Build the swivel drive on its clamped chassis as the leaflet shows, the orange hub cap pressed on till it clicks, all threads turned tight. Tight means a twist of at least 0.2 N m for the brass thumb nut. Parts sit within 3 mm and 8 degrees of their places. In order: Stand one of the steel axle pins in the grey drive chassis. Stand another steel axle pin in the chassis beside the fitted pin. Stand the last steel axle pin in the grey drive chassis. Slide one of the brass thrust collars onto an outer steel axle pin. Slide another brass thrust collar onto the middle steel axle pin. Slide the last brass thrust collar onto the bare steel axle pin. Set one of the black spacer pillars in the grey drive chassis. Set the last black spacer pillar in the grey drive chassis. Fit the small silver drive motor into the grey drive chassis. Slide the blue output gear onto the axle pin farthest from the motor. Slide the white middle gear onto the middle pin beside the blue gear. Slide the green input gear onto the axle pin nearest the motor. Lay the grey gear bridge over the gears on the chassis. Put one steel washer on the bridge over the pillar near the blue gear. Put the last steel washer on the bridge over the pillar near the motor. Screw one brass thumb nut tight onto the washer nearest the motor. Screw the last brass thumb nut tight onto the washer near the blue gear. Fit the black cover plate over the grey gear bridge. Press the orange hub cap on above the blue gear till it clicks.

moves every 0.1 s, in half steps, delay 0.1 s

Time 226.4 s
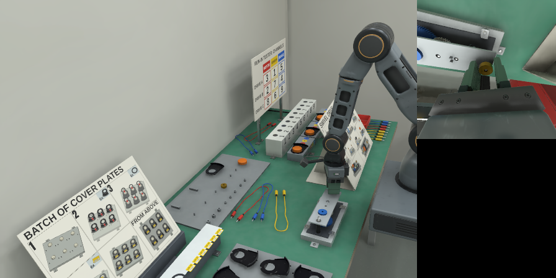C526 R592702531500600500510500600030e612571519

R500500500500394500500
R500500500500392500500
R500500500500392500500
R500500500500394500500
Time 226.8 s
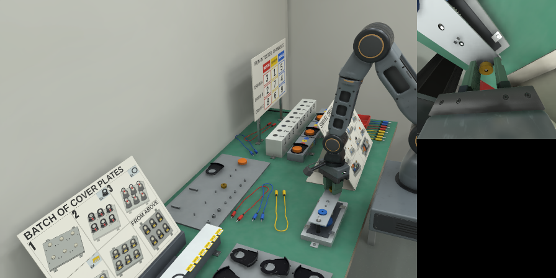C526 R592702531500600500438500578030e612571519

R500500500500394500500
R500500500500394500500
R500500500500392500500
R500500500500392500500
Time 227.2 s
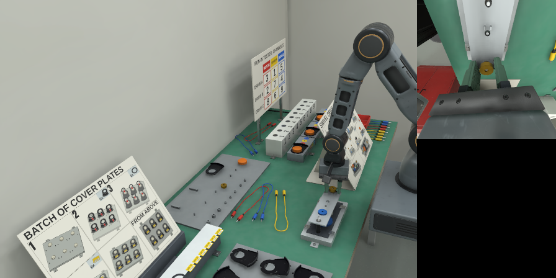C526 R592702531500600500401500512030e612571519

R500500500500392500500
R500500500500392500500
R500498500500392500500
R500498500500392500500
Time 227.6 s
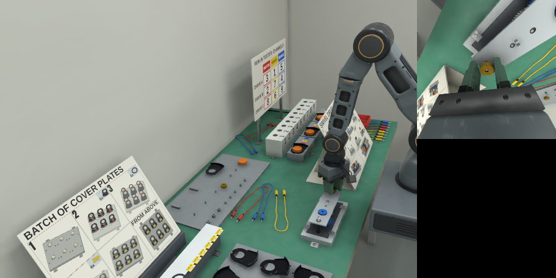C526 R592702531500600500421500438030e612571519

R500500500500392500500
R500500500500392500500
R500500500500394500500
R500500500500392500500
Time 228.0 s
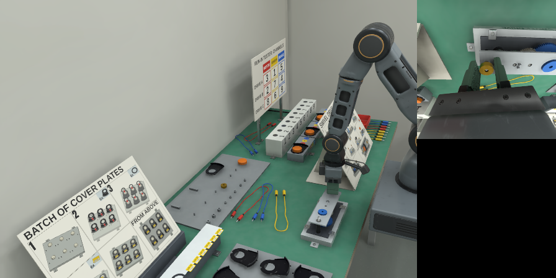C526 R592702531500600500488500401030e612570519

R500500500500392500500
R500500500500394500500
R501500502501392502500
R501500502501394502500
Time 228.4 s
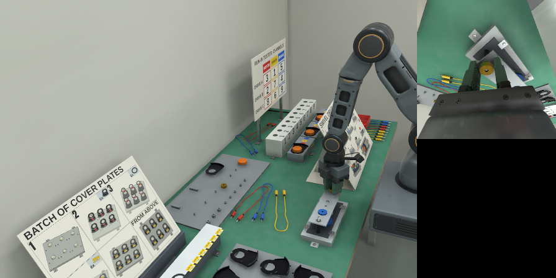C526 R592702531500600500562499422030e612571519

R500500500500394500500
R500500500500392500500
R500500500500392500500
R500500500500394500500
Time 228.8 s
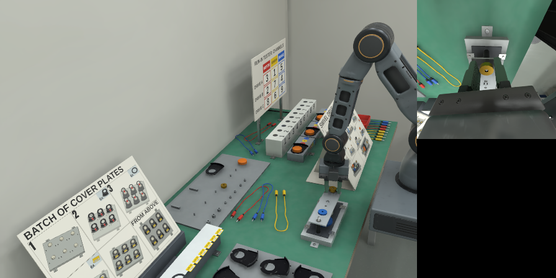C526 R592702531500600500599500488030e612571519

R500500500500392500500
R500500500500400500500
R500500500500436500500
hold
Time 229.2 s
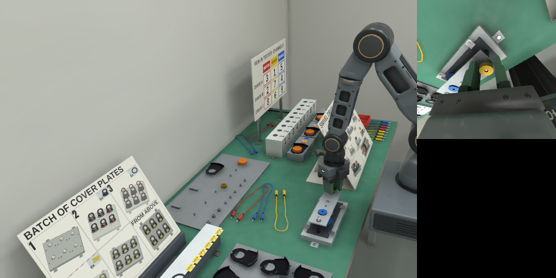C526 R592702531500600500582500558030e612571519

hold
R500500500500500500470
hold
hold
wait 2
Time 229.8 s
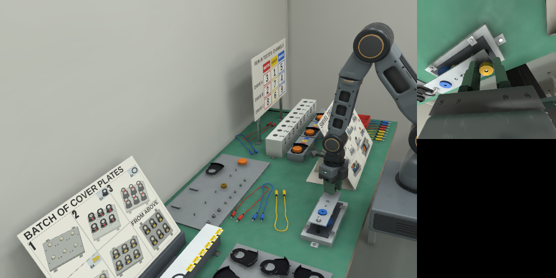C526 R592702531500600500579500561026e612571519

hold
hold
hold
R502500499500544500500
R502500499500588500500
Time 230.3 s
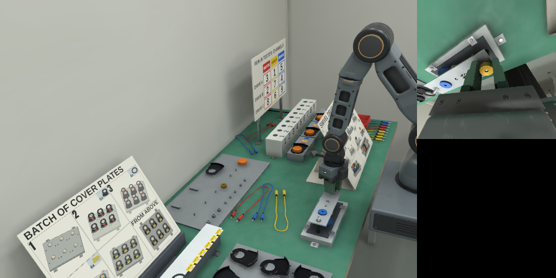C526 R592702531500600500585500552025e612571519

R502500499500606500500
R502500499500606500500
R500500500500608500500
R500500500500608500500
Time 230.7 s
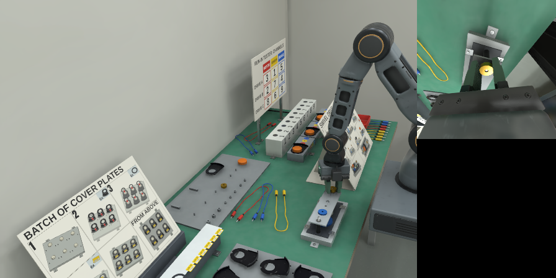C526 R592702531500600500597500477025e612571519

R500500500500608500500
R500498500500608500500
R500498500500608500500
R500498500500606500500
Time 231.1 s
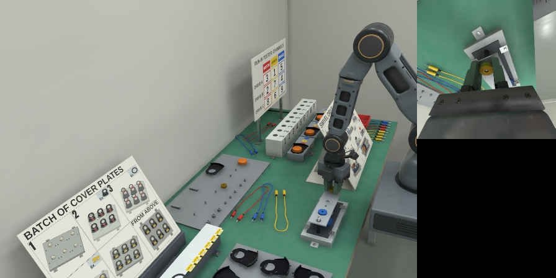C526 R592702531500600500552500415025e612571519

R500498500500608500500
R500498500500608500500
R500498500500606500500
R500498500500608500500
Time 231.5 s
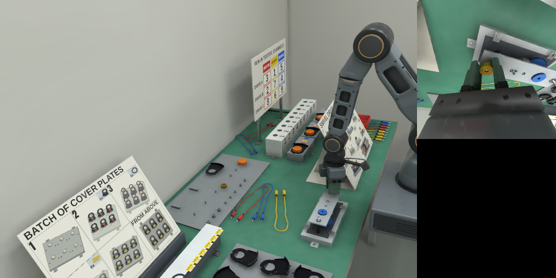C526 R592702531500600500477500403025e612571519

R500498500500608500500
R500498500500608500500
R501498502500608500500
R501498502500608500500
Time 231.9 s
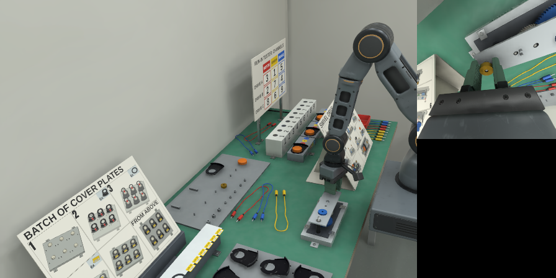C526 R592702531500600500415500448025e612571519

R501498502500608500500
R501498502500606500500
R501498502500606500500
R501498502500608500500
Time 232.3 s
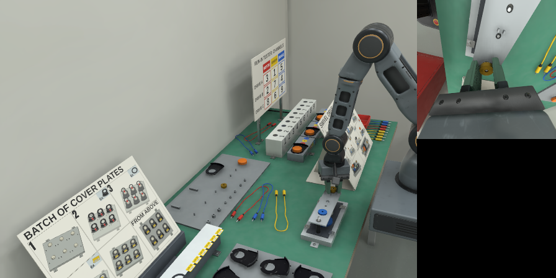C526 R592702531501600500403500522025e612571519

R501498502500610500500
R501498502500606500500
R501498502500606500500
R501498502500608500500
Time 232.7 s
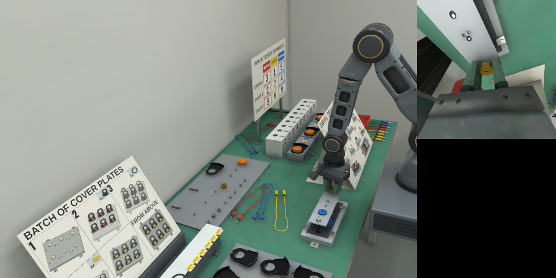C526 R592702531501600500448500585025e612571519

R501498502500608500500
R501498502500600500510
R501498502500564500505
hold
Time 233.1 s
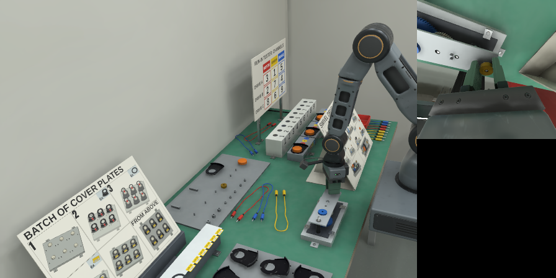C526 R592702531500600500511500599025e612571519

R503498500500504500500
hold
hold
hold
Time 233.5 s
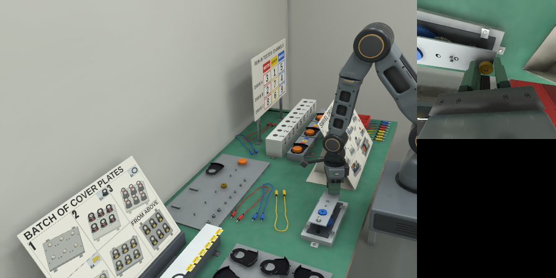C526 R592702531500600500513500599030e612571519

hold
R500500500500456500500
R500500500500412500500
R500500500500394500500
R500500500500394500500
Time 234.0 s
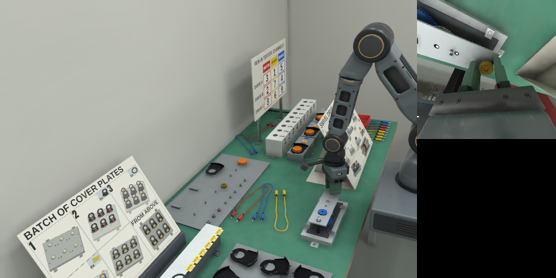C526 R592702531500600500473500596030e612571519

R500500500500392500500
R500500500500392500500
R500500500500394500500
R500500500500394500500
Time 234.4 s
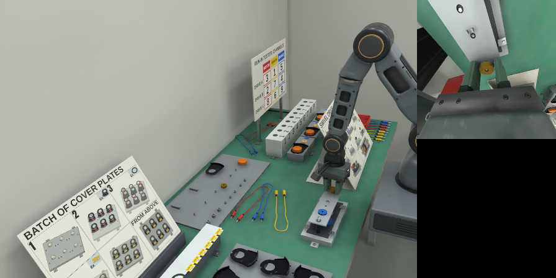C526 R592702531500600500413500549030e612571519

R500500500500392500500
R500498500500392500500
R500498500500392500500
R500500500500394500500
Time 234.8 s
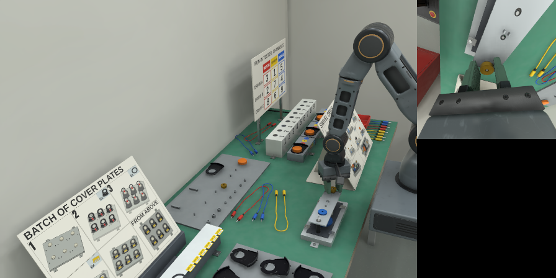C526 R592702531500600500404500473030e612570519

R500500500500392500500
R498500501500394500500
R500500500500392500500
R500500500500394500500
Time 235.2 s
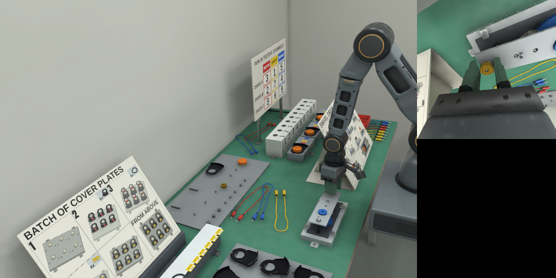C526 R592702531500600500451500413030e612570519

R500500500500392500500
R500500500500392500500
R500500500500394500500
R500500500500392500500
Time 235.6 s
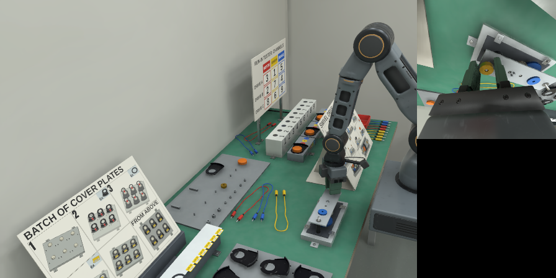C526 R592702531500600500527500404030e612570519

R500500500500392500500
R500500500500392500500
R500500500500392500500
R500500500500394500500
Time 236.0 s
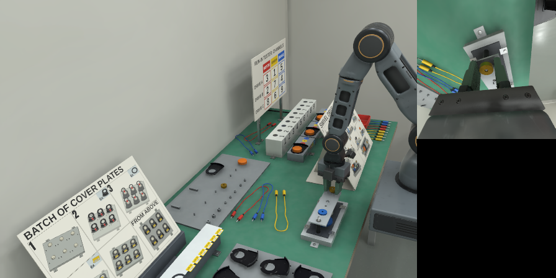C526 R592702531500600499587500451030e612571519

R500500500500392500500
R500500500501392502500
R500500500501394502500
R501500502500400500500
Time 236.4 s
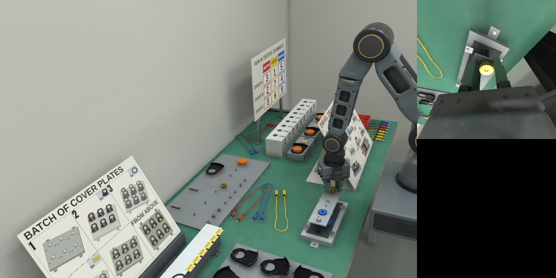C526 R592702531500600500596500528030e612571519

R501500502500436500500
R500500500
hold
R500500500500500500470
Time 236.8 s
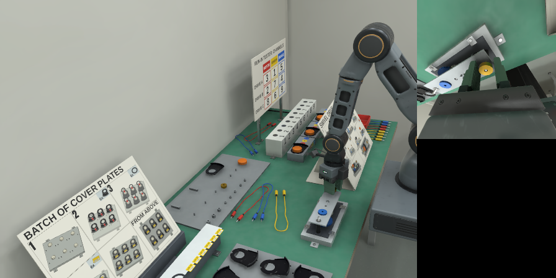C526 R592702531500600500579500561030e612571519

hold
hold
hold
hold
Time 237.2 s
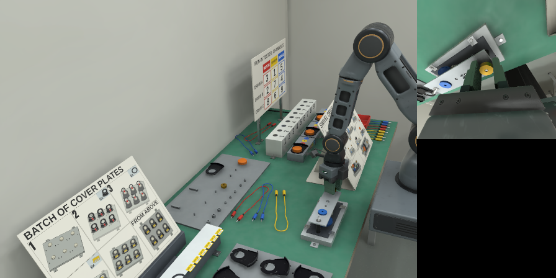C526 R592702531500600500579500561025e612571519

hold
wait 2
R502500499500544500500
R502500499500588500500
R502498499500606500500
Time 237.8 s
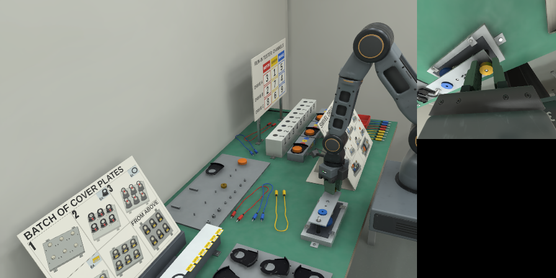C526 R592702531500600500590500543024e612571519

R502498499500608500500
R500498500500608500500
R500498500500608500500
R500498500500608500500
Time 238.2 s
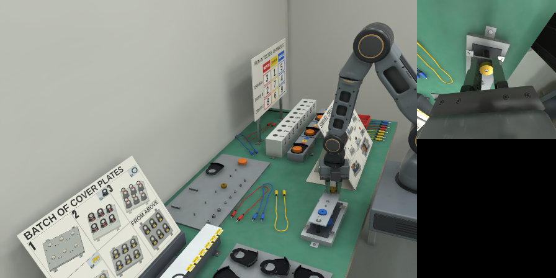C526 R592702531500600500594500467024e612571519

R500498500498606501500
R500498500498606501500
R500498500500608500500
R500498500500608500500
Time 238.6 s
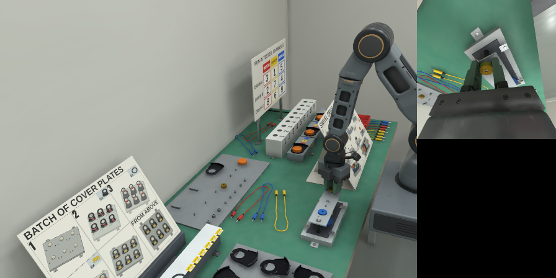C526 R592702531500600500544500410024e612571519

R500498500500608500500
R500498500500608500500
R500498500500606500500
R500498500500608500500
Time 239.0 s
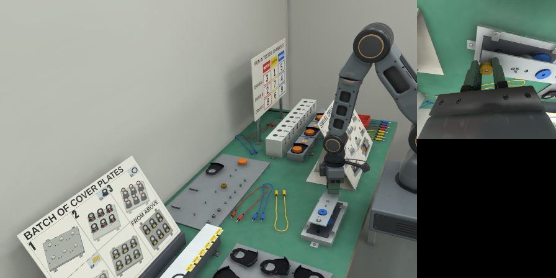C526 R592702531500600500467500405024e612571519

R500498500500608500500
R501498502500606500500
R501498502500608500500
R501498502500608500500
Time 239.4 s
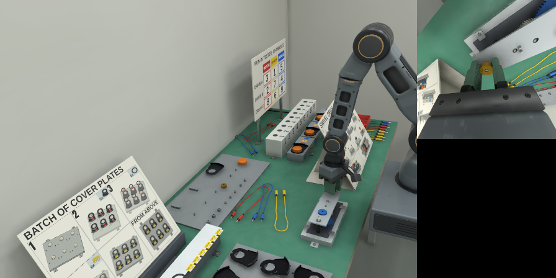C526 R592702531500600500410501457024e612571519

R501498502500606500500
R501498502500606500500
R501498502500606500500
R501498502500608500500
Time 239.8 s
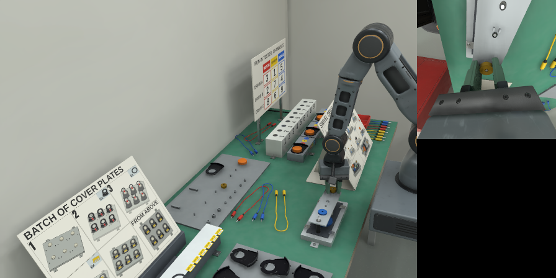C526 R592702531501600500405501532024e612571519

R501498502500608500500
R500498500501608502500
R500498500501608502500
R500498500500606500500
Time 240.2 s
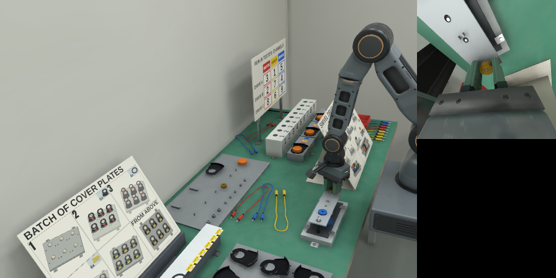C526 R592702531500600500457500590024e612571519

R500498500500600500510
R500498500500564500507
hold
hold
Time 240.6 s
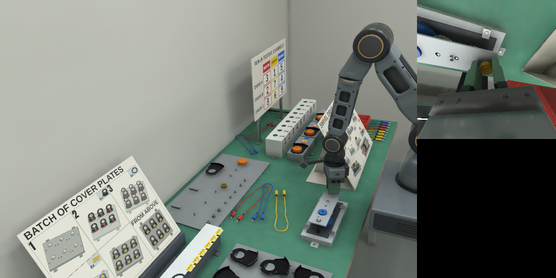C526 R592702531500600500513500599029e612571519

hold
hold
R500500500500456500500
R500500500500412500500
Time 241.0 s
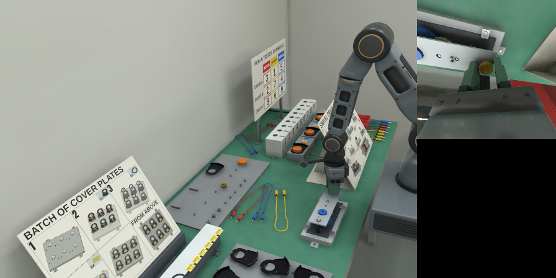C526 R592702531500600500501500600031e612571519

R500500500500396500500
R500500500500392500500
R500500500500394500500
R500500500500394500500
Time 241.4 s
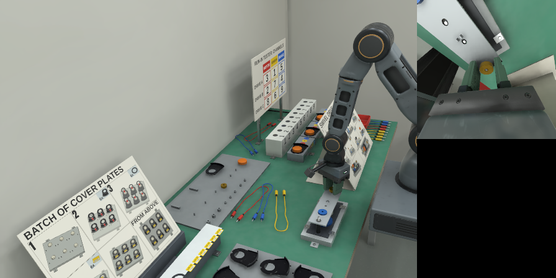C526 R592702531500600500431500572031e612571519

R500500500500392500500
R501500502500392500500
R501500502500394500500
R500500500500394500500
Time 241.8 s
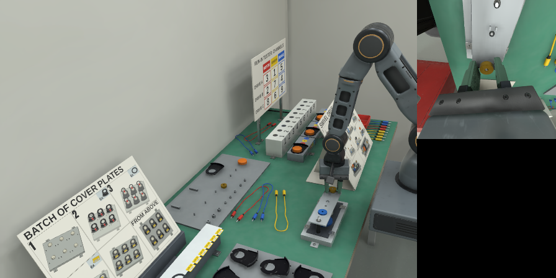C526 R592702531500600500400500501031e612571519

R500500500500394500500
R500500500500392500500
R500500500500392500500
R500500500500394500500
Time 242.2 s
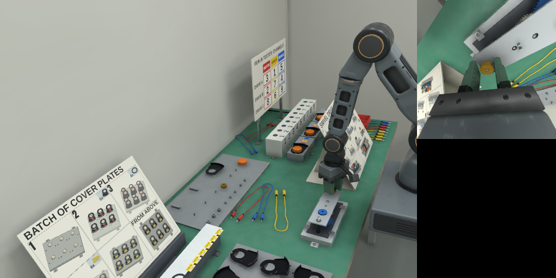C526 R592702531500600500428500431031e612571519

R500498500500392500500
R500498500500392500500
R500500500500394500500
R500500500500394500500
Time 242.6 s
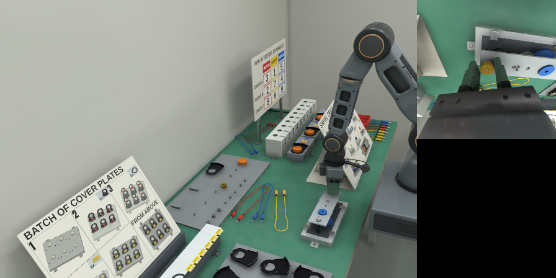C526 R592702531500600500498500400031e612570519

R500500500500392500500
R500500500500392500500
R500500500500392500500
R500500500500392500500
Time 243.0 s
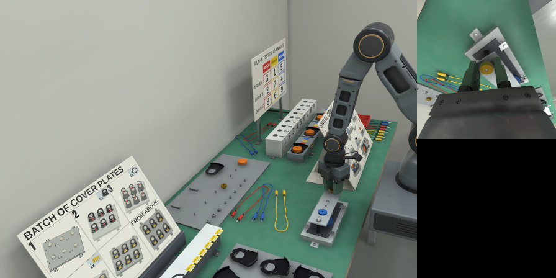C526 R592702531500600500569500428031e612571519

R500500500500392500500
R500500500500400500500
R500500500500436500500
hold
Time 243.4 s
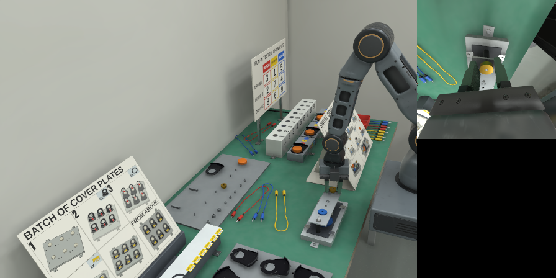C526 R592702531500600500599499486031e612571519

hold
R500500500500500500470
hold
hold
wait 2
